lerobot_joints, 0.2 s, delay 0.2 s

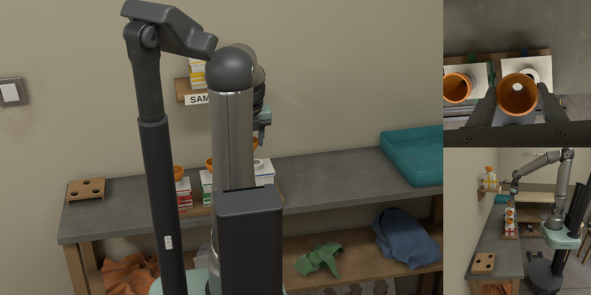R joints 21 -2 4 122 5 49 -20, 426 -104 196, 21 0 -98, 1 -100 0, 51. Torso joints 477. Base. Camera -904 127 936, 87 -10 -49, -14 -99 -6
{"j1.pos": 20.8, "j2.pos": -2.3, "j3.pos": 3.6, "j4.pos": 121.8, "j5.pos": 5.1, "j6.pos": 49.0, "j7.pos": -20.5, "grip.pos": 46, "t1.pos": 476.9, "forward.pos": 0.0, "left.pos": 0.0, "turn_left.pos": 0.0}

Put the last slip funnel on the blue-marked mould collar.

{"j1.pos": 21.9, "j2.pos": -0.6, "j3.pos": 2.3, "j4.pos": 122.8, "j5.pos": 5.5, "j6.pos": 46.4, "j7.pos": -23.3, "grip.pos": 38, "t1.pos": 476.9, "forward.pos": 0.0, "left.pos": 0.1, "turn_left.pos": 0.0}
